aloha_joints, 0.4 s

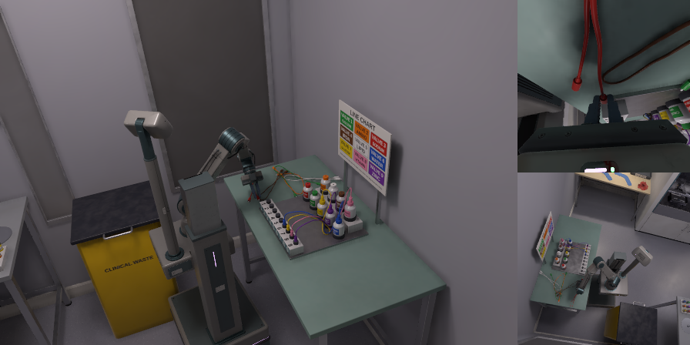R joints -63 -35 -120 126 -59 85 -8, 58 -352 38, -67 7 -74, -18 -98 7, 12. Torso joints 427. Base. Camera -1606 340 1295, 78 -33 -53, -44 -89 -9
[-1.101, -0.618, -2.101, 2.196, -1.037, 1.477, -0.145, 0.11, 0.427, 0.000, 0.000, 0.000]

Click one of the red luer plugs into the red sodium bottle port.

[-0.932, -0.424, -1.990, 2.198, -0.930, 1.324, -0.062, 0.00, 0.427, 0.000, 0.000, 0.000]
